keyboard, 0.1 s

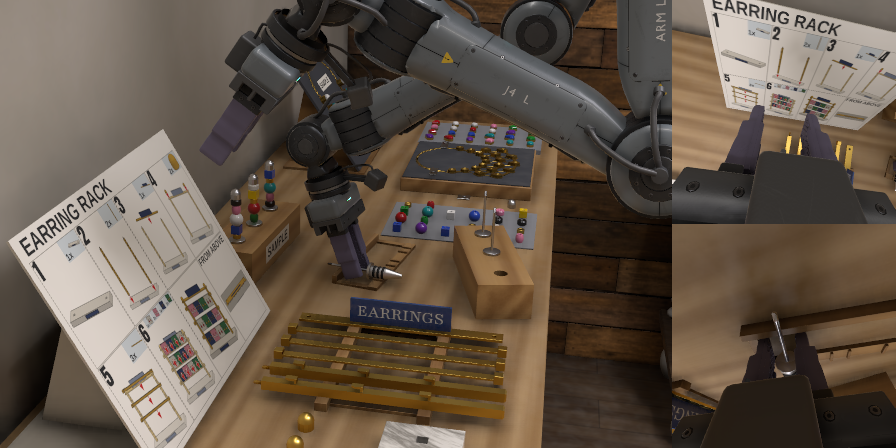R 38 636 1450, 32 94 -13, 37 0 93, 24. L -116 315 1045, -56 82 12, 21 0 98, 40. Base. Camera 655, 0 36 93, 100 -1 0

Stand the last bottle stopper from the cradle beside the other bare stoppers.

R> x24
